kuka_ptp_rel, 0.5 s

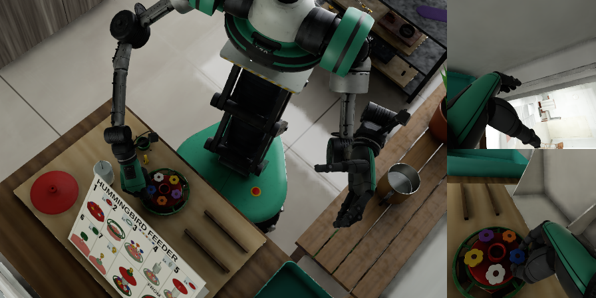R joints 40 42 -56 79 84 -43 -11, 506 -132 72, -19 32 -93, 84 54 1, 17, tips 15 24 125, 15 68 126, 6 43 74, -10 40 66, -22 39 60. L joints 50 23 12 121 24 -88 110, 530 322 673, 83 -55 10, -55 -78 31, 96, tips 15 12 123, 21 -106 124, 4 -106 125, -13 -107 122, -28 -104 102. Torso joints 377. Base. Camera 1011 224 1628, -43 -13 -89, -47 88 10

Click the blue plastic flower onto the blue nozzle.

R: PTP_REL {A1 0.03, A2 0.30, A3 0.16, A4 0.54, A5 -0.03, A6 -0.04, A7 0.25}
R: GRIP(0.0)
R: SET_thumb({thumb_x 1.4, thumb_y 17.4, thumb_z -4.7})
R: SET_index({index_x 2.2, index_y -13.8, index_z -4.7})
R: SET_middle({middle_x 0.1, middle_y 0.0, middle_z -4.8})
R: SET_ring({ring_x 0.1, ring_y 0.2, ring_z -4.6})
R: SET_little({little_x 1.2, little_y -0.4, little_z -4.5})
